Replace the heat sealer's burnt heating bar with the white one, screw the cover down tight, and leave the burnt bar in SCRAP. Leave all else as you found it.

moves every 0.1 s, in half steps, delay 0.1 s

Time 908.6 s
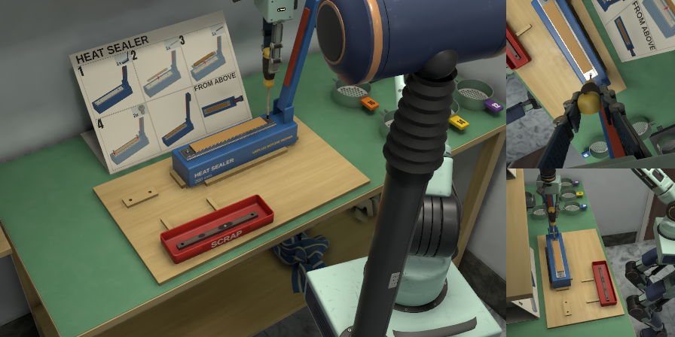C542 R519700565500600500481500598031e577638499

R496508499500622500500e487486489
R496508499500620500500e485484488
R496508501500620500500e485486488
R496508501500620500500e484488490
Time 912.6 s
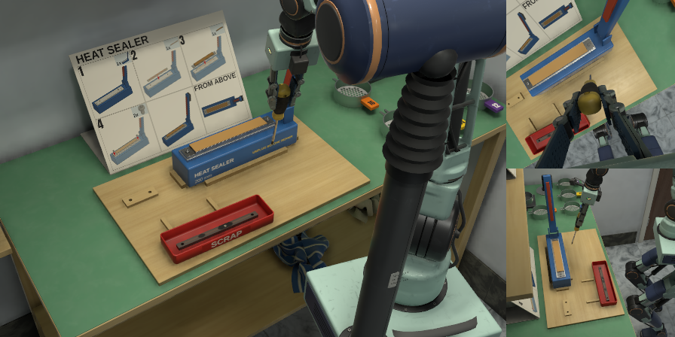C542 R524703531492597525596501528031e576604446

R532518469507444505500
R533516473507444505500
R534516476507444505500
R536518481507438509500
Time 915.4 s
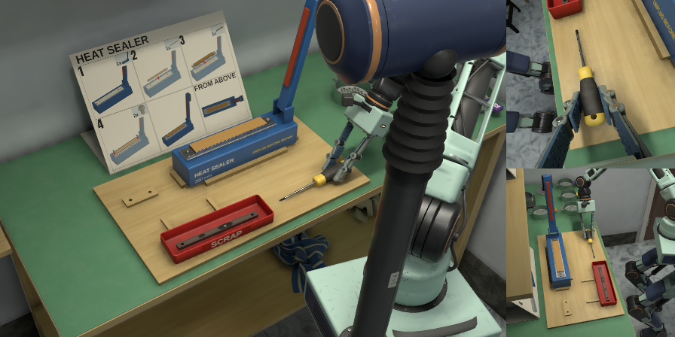C542 R559757534453583471447500585033e610640492

hold
hold
hold
R501494503
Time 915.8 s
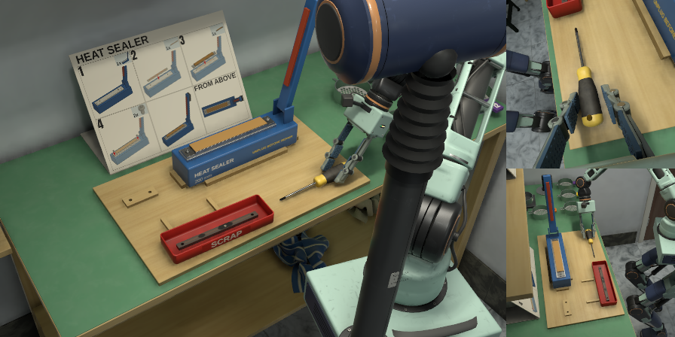C542 R559757534454584471447500585041e610640492

R503490503
R509484505
R511476506
R504454501503500497500
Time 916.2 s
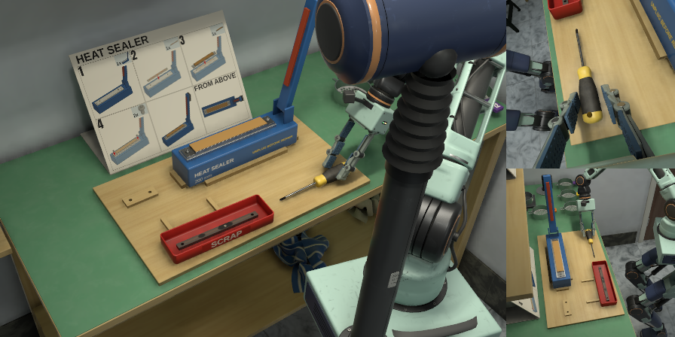C542 R560754535454584471447500585041e610639491

R494436494505500491500
R482426479511500481500
R469424468518498473500
R462424459523498466500
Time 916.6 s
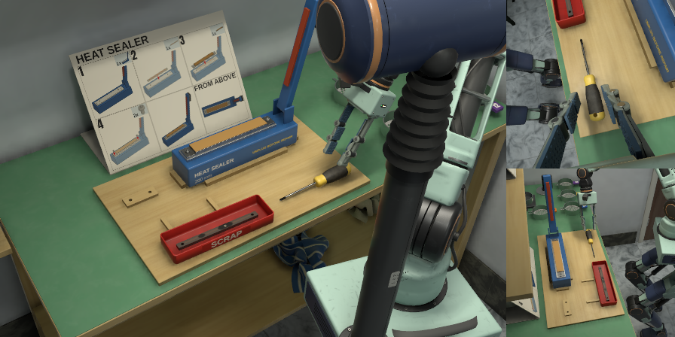C542 R558740532462590477447500585041e604627483

R462426457522500463500
R462428457522500463500
R463432459521500465500
R473448469516500474500
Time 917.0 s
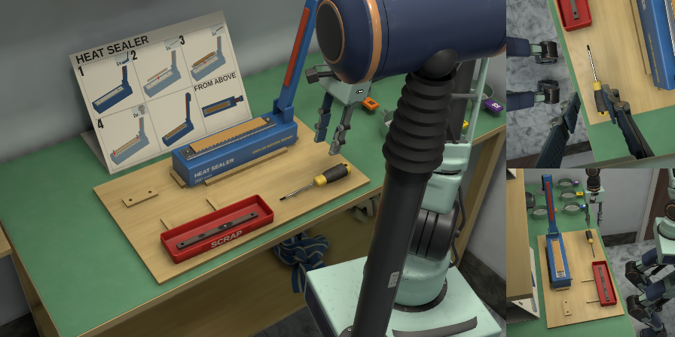C542 R550726524486599492447499585041e584609460

R481466481508500484500
R492484493503500492500
hold
R500500500
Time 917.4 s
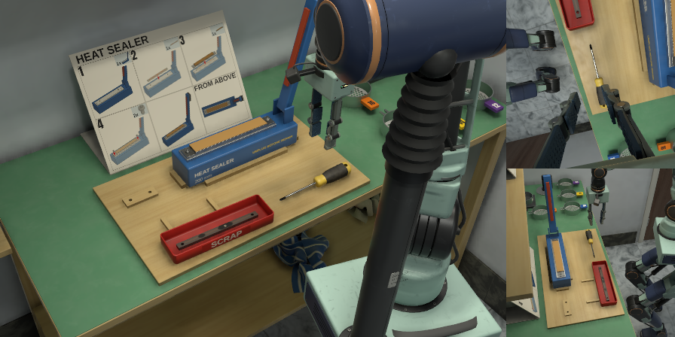C542 R546718519500600500447500585041e576605449

hold
hold
hold
hold
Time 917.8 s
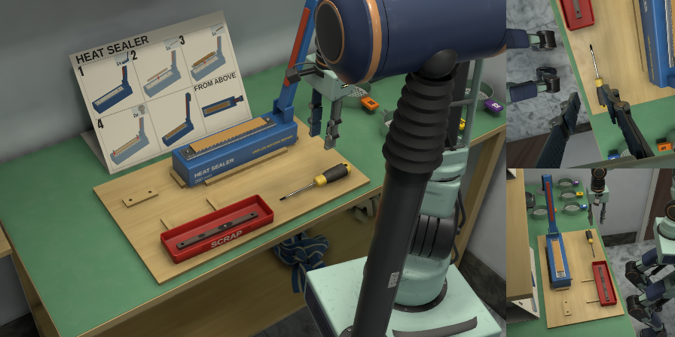C542 R546718519500600500447500585041e576605449

hold
hold
hold
hold
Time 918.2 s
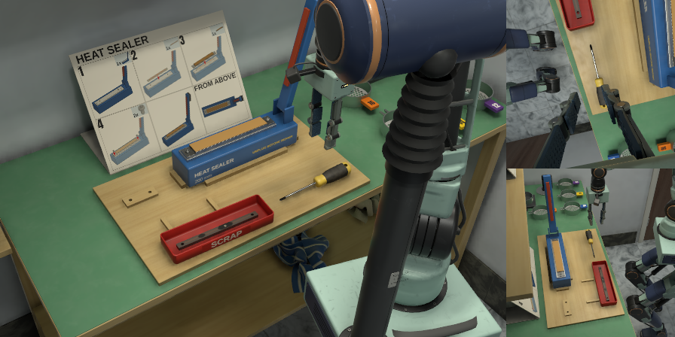C542 R546718519500600500447500585041e576605449

done
